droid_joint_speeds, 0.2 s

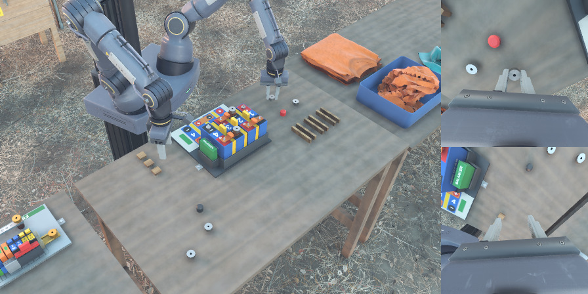R joints 11 7 -8 108 -21 59 -29, 371 -365 216, 1 0 -100, 34 -94 0, 57. L joints 15 45 15 98 -45 46 -34, 486 233 49, 0 0 -100, -89 -45 0, 25. Torso joints 585. Base. Camera 992 -1107 1213, -34 60 -72, 87 49 0

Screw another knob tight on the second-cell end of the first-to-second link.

[0.00, 0.00, 0.00, -0.01, 0.00, 0.01, 0.00, 0.48, -0.42, -0.19, -0.08, -0.06, 0.34, 0.25, 1.17, 0.99, -0.003, 0.000, 0.000, 0.00]
